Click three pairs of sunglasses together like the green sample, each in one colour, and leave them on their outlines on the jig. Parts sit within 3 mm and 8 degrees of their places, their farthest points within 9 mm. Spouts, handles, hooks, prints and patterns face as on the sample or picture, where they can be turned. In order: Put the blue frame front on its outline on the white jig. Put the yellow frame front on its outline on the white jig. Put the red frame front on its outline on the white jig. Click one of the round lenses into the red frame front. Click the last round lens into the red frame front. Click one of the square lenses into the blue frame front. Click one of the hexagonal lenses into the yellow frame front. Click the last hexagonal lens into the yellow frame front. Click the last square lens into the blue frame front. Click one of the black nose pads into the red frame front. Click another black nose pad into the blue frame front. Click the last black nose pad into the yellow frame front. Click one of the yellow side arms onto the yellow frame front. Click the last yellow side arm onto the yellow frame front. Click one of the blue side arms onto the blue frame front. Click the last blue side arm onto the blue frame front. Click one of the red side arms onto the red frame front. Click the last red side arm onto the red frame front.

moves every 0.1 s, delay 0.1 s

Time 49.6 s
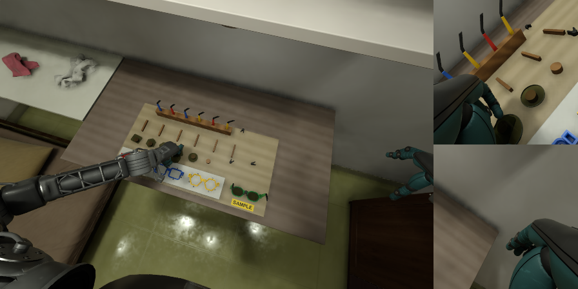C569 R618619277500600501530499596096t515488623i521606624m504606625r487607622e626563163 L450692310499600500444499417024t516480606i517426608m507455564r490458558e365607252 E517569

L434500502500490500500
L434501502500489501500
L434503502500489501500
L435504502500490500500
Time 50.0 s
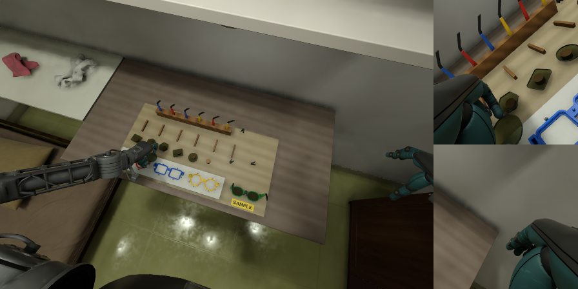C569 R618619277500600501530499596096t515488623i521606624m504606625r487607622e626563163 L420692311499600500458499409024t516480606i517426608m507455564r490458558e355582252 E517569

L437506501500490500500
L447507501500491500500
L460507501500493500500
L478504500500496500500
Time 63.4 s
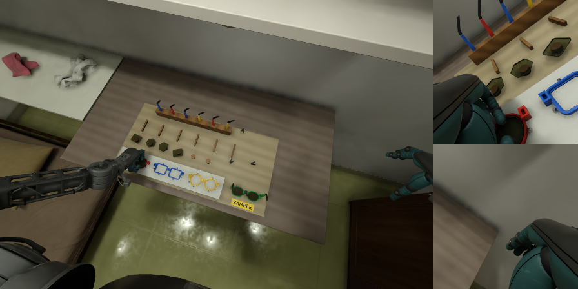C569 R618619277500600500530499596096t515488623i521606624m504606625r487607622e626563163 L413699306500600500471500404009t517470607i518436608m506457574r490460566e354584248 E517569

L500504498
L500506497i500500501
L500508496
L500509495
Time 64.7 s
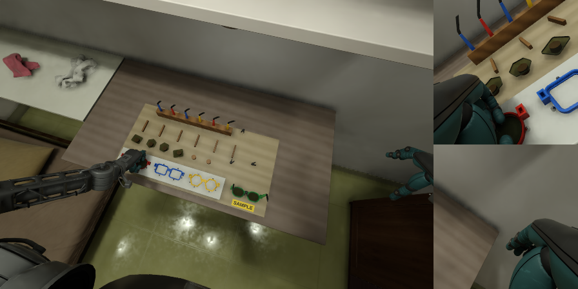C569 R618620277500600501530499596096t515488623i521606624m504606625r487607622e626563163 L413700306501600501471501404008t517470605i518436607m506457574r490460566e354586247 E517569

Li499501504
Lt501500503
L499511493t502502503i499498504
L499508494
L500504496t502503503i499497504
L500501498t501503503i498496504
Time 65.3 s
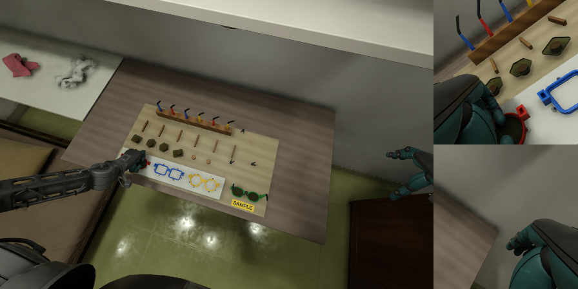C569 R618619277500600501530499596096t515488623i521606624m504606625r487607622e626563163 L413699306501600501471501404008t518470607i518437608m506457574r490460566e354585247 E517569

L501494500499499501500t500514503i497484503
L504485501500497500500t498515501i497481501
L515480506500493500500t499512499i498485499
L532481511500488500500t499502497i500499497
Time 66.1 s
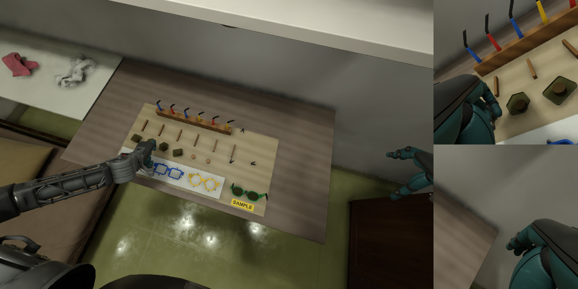C569 R618619277500600500530499596096t515488623i521606624m504606625r487607622e626563163 L432691312500600500495500400027t516483607i516424608m506456574r490460566e358598246 E517569

L547502514500484500500
L538504512500487500500
L524503508500492501500
L511502504500496501500
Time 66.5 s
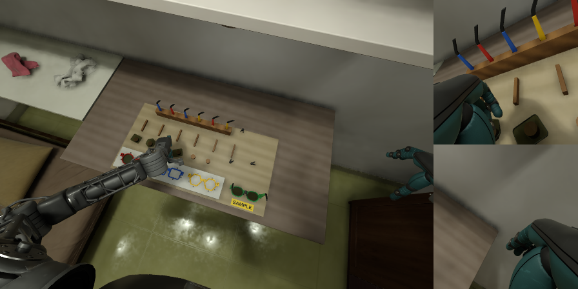C569 R618619277500600500530499596096t515488623i521606624m504606625r487607622e626563163 L450692318500600500515500401027t516482607i516424608m506456574r490460566e375623245 E517569

hold
hold
hold
L503509501
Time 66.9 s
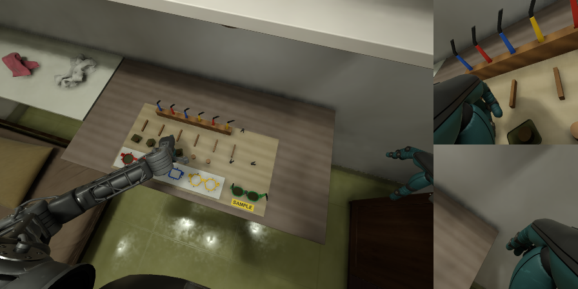C569 R618619277500600500530499596096t515488623i521606624m504606625r487607622e626563163 L451692318500600500517500402027t516482607i516424608m506456574r490460566e379627245 E517569

L506518501500500499500e507506501
L506523500
L503520501
L500513500
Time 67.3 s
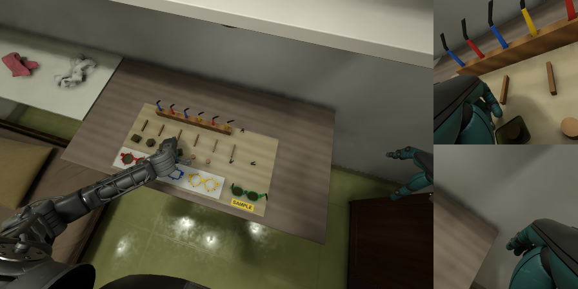C569 R618619277500600500530500596096t515488623i521606624m504606625r487607622e626563163 L453698318500600500517500402027t516482607i516424608m506456574r490460566e382629245 E517569

L500505500
hold
hold
Lt501495500i501505500
hold
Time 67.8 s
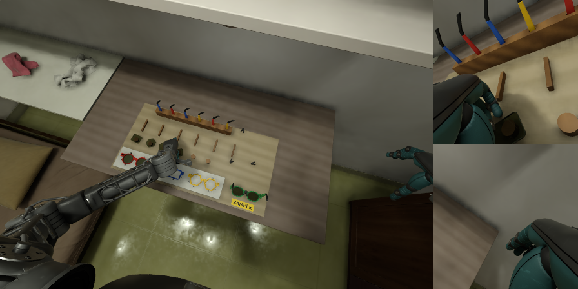C569 R618619277500600500530499596096t515488623i521606624m504606625r487607622e626563163 L453701318501600500517500402025t516481607i517426608m506456574r490460566e383630245 E517569

Li501505500
Li500505500
Lt500499500i500505500
Lt500502499i500501499
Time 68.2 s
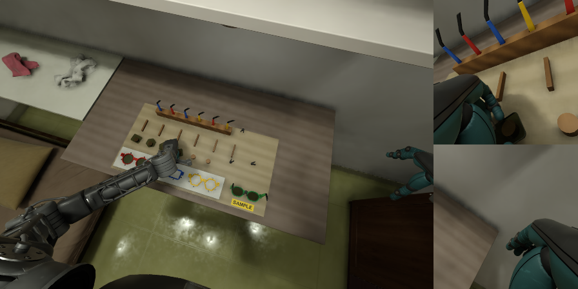C569 R618619277500600501530499596096t515488623i521606624m504606625r487607622e626563163 L453700318501600500517500402019t517478607i517431608m506456574r490460566e383630245 E517569

Lt500499499i500502499m501500498r500500498
Lt500498499i500502499m501500497r500500497
Lt500496500i500505499m500500497r500500497
Lt500496499m500500497r500500497
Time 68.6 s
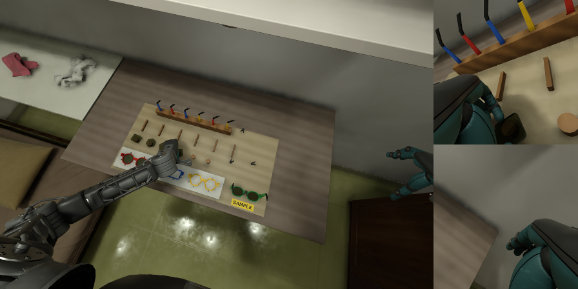C569 R618619277500600500530499596096t515488623i521606624m504606625r487607622e626563163 L453700318501600500517500402019t517478607i517431608m506456572r490460564e383630245 E517569

L500496500i501505498m500500497r500500497
L500490500m500500497r500500497
L500488500m500500497r500500497
hold
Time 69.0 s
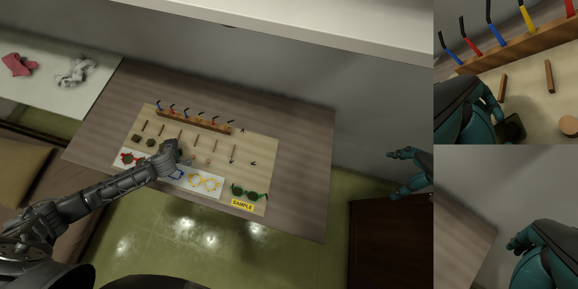C569 R618619277500600500530499596096t515488623i521606624m504606625r487607622e626563163 L453698318501600500517500401019t517478607i517431608m506456568r490460560e382629245 E517569

Lm500500497r500499498
hold
hold
L491495492501508499500m500499499r499499499
L482490481501516499500
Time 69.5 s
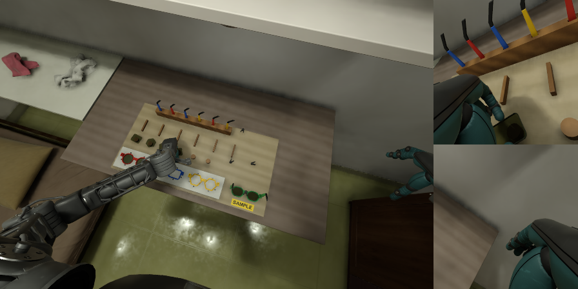C569 R618619277500600500530499596096t515488623i521606624m504606625r487607622e626563163 L453697318501600500517500402019t517478607i517431608m506456565r490459558e382629245 E517569

L468490468500524499500
L464494461499528499500e447431501
L467499463499527498500
L474502471499522498500
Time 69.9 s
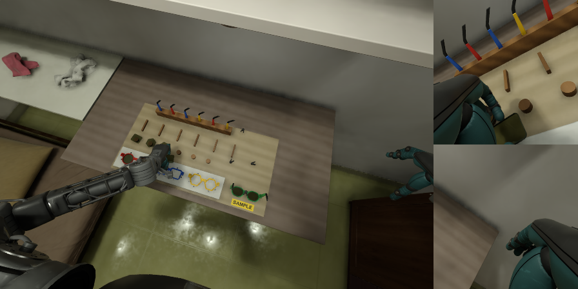C569 R618619277500600501530499596096t515488623i521606624m504606625r487607622e626563163 L441694305502600500484500401019t517478607i517431608m506455564r489458557e360603244 E517569

L486503483499513499500
hold
hold
hold
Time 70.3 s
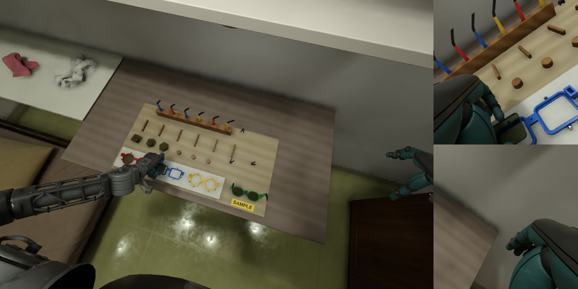C569 R619619277500600500530499596096t515488623i521606624m504606625r487607622e626563163 L436695299503600499468500405019t517478607i517431608m506455564r489458557e357596245 E517569

hold
hold
L500501500
L500503500500500499500
L500505500
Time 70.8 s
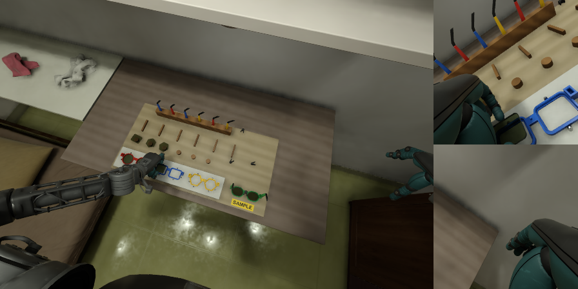C569 R618619277500600500530499596096t515488623i521606624m504606625r487607622e626563163 L436695299503600498468499405019t517478607i517431608m506455564r489458557e357596245 E517569

L500506500
L500506500
L500506500500499500500
L500506499
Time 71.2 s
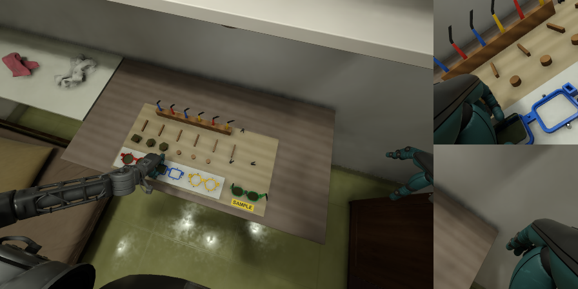C569 R618619277500600500530499596096t515488623i521606624m504606625r487607622e626563163 L436697300504600498468500405019t517478607i517431608m506455564r489458557e358598244 E517569

L500505499
L499505500t499498499i500504499
Lt500499500i500501500
Lt500501500i500499500
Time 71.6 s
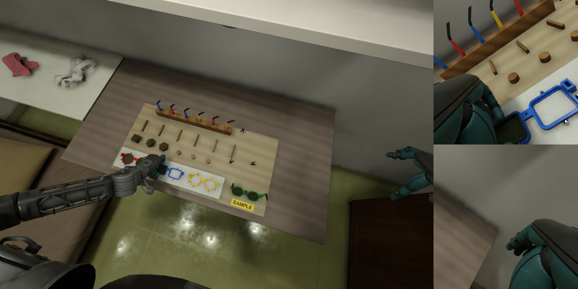C569 R618619277500600500530499596096t515488623i521606624m504606625r487607622e626563163 L436699299504600498469500405020t517478607i517431608m506455564r489458557e358600244 E517569

L500500500t500504500i500497500
Lt499505500i500495500
L500500500
Lt500501500i500497500
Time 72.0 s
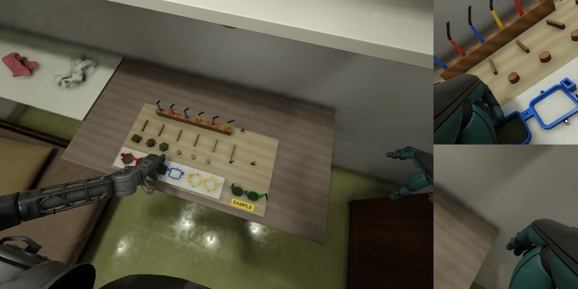C569 R618619277500600500530499596096t515488623i521606624m504606625r487607622e626563163 L436699299504600498469500405025t516482607i517427608m506455564r489458557e358600244 E517569

hold
hold
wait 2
L500499500
Lt500494500i500506500m500501510r501502509
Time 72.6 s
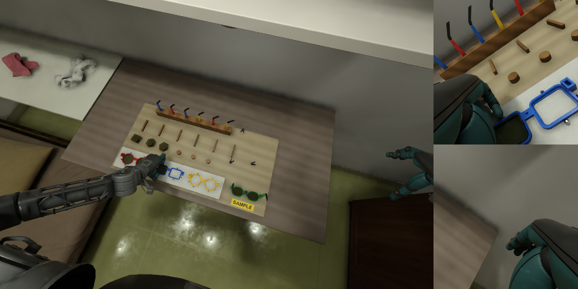C569 R618619277500600500530499596096t515488623i521606624m504606625r487607622e626563163 L436699299504600498469500405027t517482607i517425608m506455564r489458557e358600244 E517569

L500498500501500502500t500492500i499502500
L500498499502500503500t500496499i500503499m500500506r500501505
Lt501493499i501505500m500500502r500500502
Lt501494500
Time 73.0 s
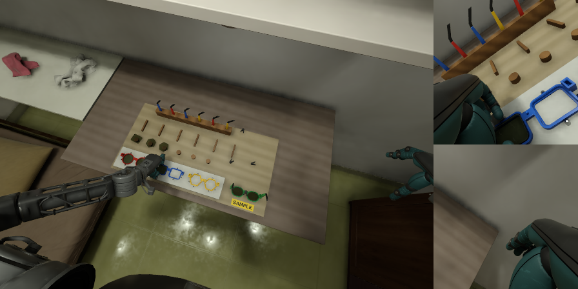C569 R618619277500600500530499596096t515488623i521606624m504606625r487607622e626563163 L436698299501600500469500405016t517475606i517430607m506456573r490460565e358600243 E517569

L500500501500500501500t500499500i500505500
Lt500501500i500504500
Lt500499500
Lt500497500
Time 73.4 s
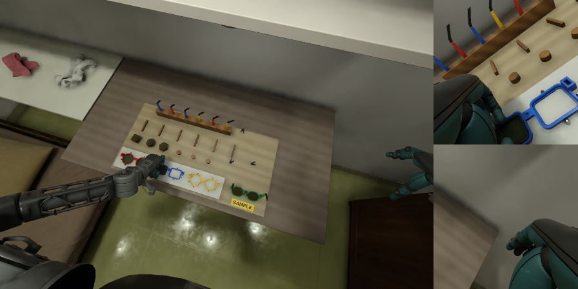C569 R618619277500600500530499596096t515488623i521606624m504606625r487607622e626563163 L436698299500600500469500405011t517473607i518436608m506457574r490460566e359600243 E517569

Lt500499499i500503499
L500501500t500499500i500500499
L500503500i500499500
L500505499
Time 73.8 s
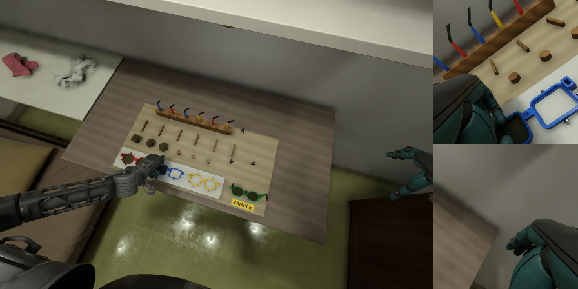C569 R618619277500600500530499596096t515488623i521606624m504606625r487607622e626563163 L436699299500600500469500405008t517470606i518437607m506457574r490460566e359601243 E517569

L500505498
L499506497
L499507497i500500501
L499509496
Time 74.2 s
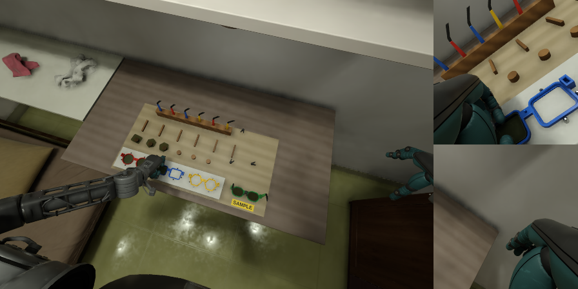C569 R618619277500600501530499596096t515488623i521606624m504606625r487607622e626563163 L436699299501600501469501405008t517470606i518436607m506457574r490460566e359601242 E517569

L499510495
L499512494
L499513493t501499501
L498514493t501497500i500503500m500500498r500500498
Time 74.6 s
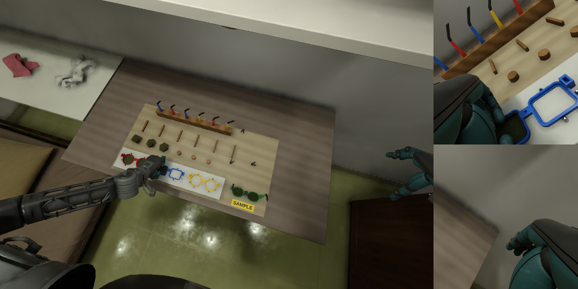C569 R618620277500600501530499596096t515488623i521606624m504606625r487607622e626563163 L436700299501600501469501405008t517469605i518436606m506457574r490460566e359602242 E517569

Lm500500497r500500497
Lm500500497r500500497
Lm500500497r500500497
L499511494m500500497r500500497
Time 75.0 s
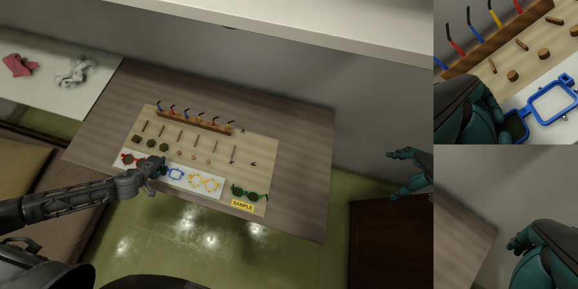C569 R618620277500600501530499596096t515488623i521606624m504606625r487607622e626563163 L436700299501600501469502405004t518466603i518438605m506457570r490460562e359602242 E517569

L499510494
L499506496t500502502i499499502m500500501r500500501
L500503498t500505503i499498503m500500504r500500504
L500499500t500506503i499497503m500500505r500500505
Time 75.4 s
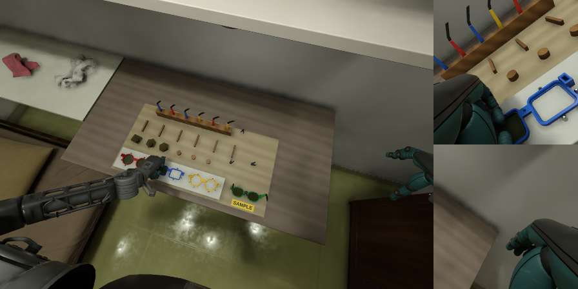C569 R618619277500600501530499596096t515488623i521606624m504606625r487607622e626563163 L436700299501600501469501405004t517466604i518438605m506457570r490460562e359602242 E517569

L500494502t499515503i498488503m500500502
L500485505500501500500t497519503i497480502m500500502
L499478514500503500500t497517501i498483501
L498479529500506500500t499506500i499494500
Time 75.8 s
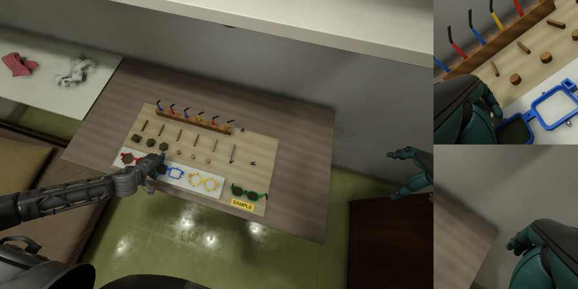C569 R618619277500600500530499596096t515488623i521606624m504606625r487607622e626563163 L436696300501600500468501405029t516483608i516422608m506457573r490460566e358600244 E517569

L497485544500508500500t501500500i500501500
L497493553500509500500t501498500
L497498550500509500500i500502500
L498502541500507500500
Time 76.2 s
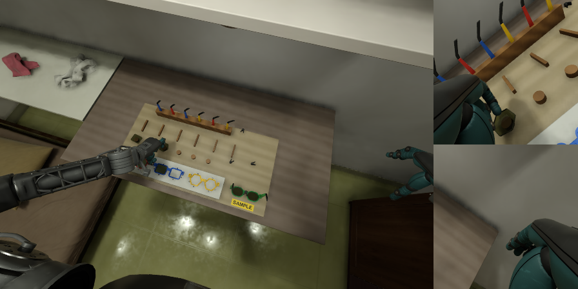C569 R618619277500600501530499596096t515488623i521606624m504606625r487607622e626563163 L435691320500600500457500410032t516486608i516421608m506457574r490460566e360597253 E517569

L499503529500505500500
L499503515
hold
hold
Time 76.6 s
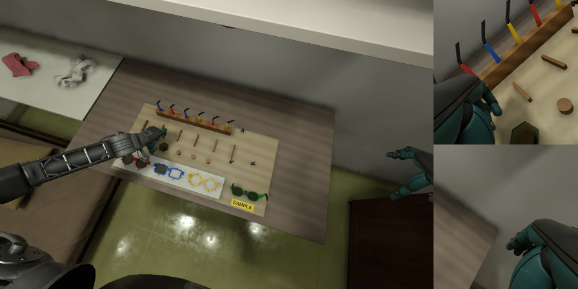C569 R618619277500600500530499596096t515488623i521606624m504606625r487607622e626563163 L434692327500600500453500412031t516485608i516421608m506457574r490460566e362599256 E517569

hold
L504509497
L507518495
L507523495
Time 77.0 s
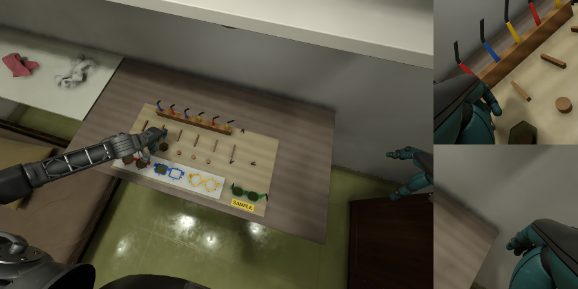C569 R618619277500600501530499596096t515488623i521606624m504606625r487607622e626563163 L435694327500600500453500412031t516485608i516421608m506457574r490460566e362599256 E517569

L503521498500501500500
L500513500
hold
hold
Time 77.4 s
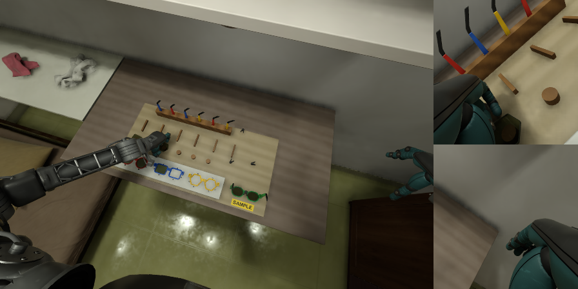C569 R618619277500600500530499596096t515488623i521606624m504606625r487607622e626563163 L436701326500600500452500412031t516485608i516421608m506457574r490460566e365605255 E517569

Lt501496499i501505499
Lt501495499
hold
Lt500495499i500505500
Li500505500
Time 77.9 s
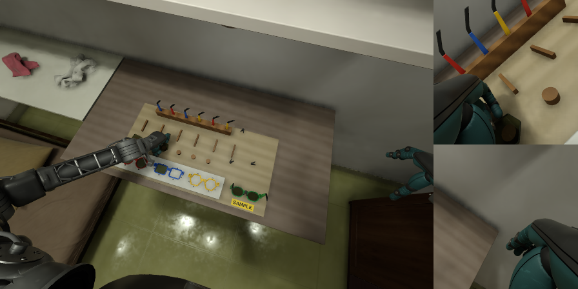C569 R618619277500600500530499596096t515488623i521606624m504606625r487607622e626563163 L436701326500600500452500412024t517481607i517426607m506457574r490460566e365606255 E517569

Lt499500500i500501500
Li501502499m500500499r500500499
Lt500497499i500504498m500500497r500500497
Lt501497499i500503499
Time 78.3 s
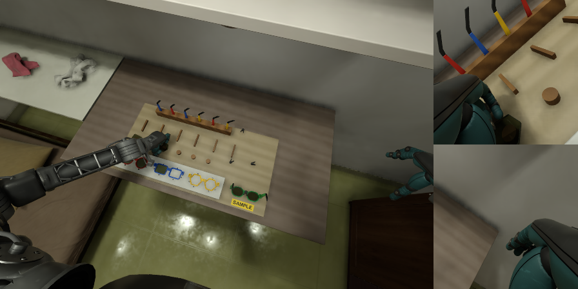C569 R618619277500600500530499596096t515488623i521606624m504606625r487607622e626563163 L436701326500600500452500412023t516481607i517428608m506457574r490460566e365606255 E517569

Lt501495499i501505499m500500497r500500497
L500499500m500500497r500500497
L500493500m500500497
L500488500m500500497r500500497
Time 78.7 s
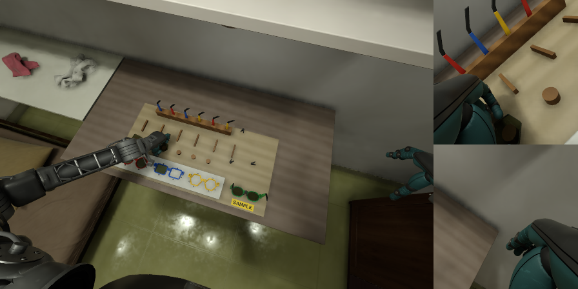C569 R618619277500600500530499596096t515488623i521606624m504606625r487607622e626563163 L436701326500600500452500412023t516480607i517428608m507457570r490460561e365605255 E517569

L500490501
Lm500500497r500499498
hold
hold
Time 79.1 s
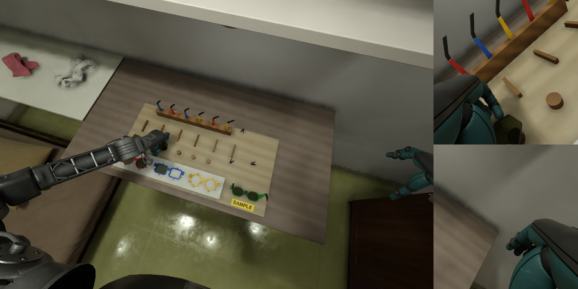C569 R618619277500600501530499596096t515488623i521606624m504606625r487607622e626563163 L436697326500600500452500412023t517480607i517428608m507457566r490460558e364603255 E517569

Lm500499499r500499499
L504497496500499500500
L511492489500498500500
L522488479500496499500
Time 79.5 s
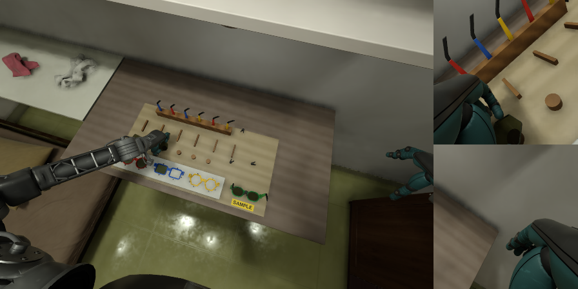C569 R618619277500600501530499596096t515488623i521606624m504606625r487607622e626563163 L438696324500600500453500412023t517480607i517428608m507456564r490458557e364604254 E517569

L531488470500495499500
L537490463499494499500e505516488
L540493460499494499500
L541496460500494498500
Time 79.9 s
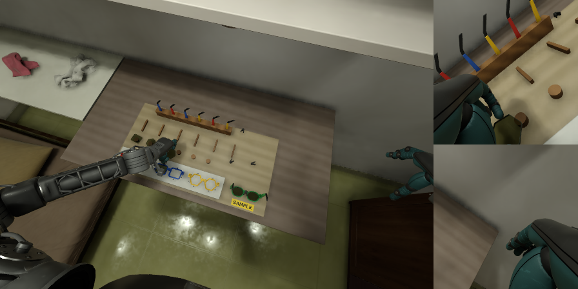C569 R618619277500600500530500596096t515488623i521606624m504606625r487607622e626563163 L450692313502600499459500409023t517480607i517428608m507456564r490458557e364607251 E517569

L542499459500494498500
L541502458499494499500
L540505460499494499500
L535507466500495499500e525529481
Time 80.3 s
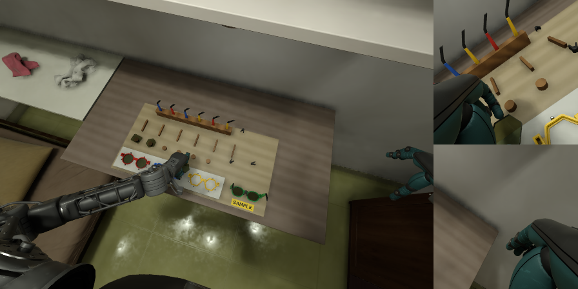C569 R618619277500600500530499596096t515488623i521606624m504606625r487607622e626563163 L468692295504600499468500405023t517480607i517428608m507456564r490458557e374623240 E517569

L528509472500496499500
L518507483
L509504492
L502501498
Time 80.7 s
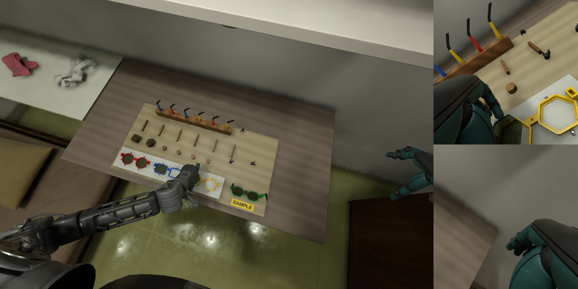C569 R618619277500600500530500596096t515488623i521606624m504606625r487607622e626563164 L476695287505600499472501404023t517480607i517428608m507456564r490458557e380629236 E517569

hold
hold
hold
L500502501
L499504501
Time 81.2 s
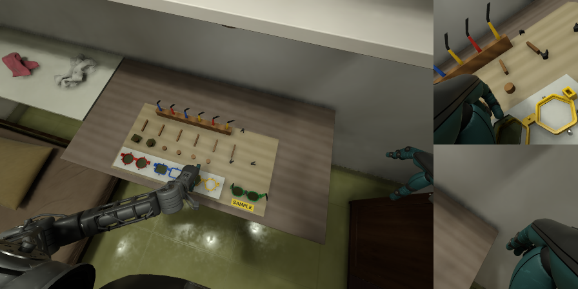C569 R618619277500600500530499596096t515488623i521606624m504606625r487607622e626563163 L476695287505600499471501404023t517480607i517428608m507456564r490458557e381630236 E517569

L499506501
L499506500
L500506500
L500506500
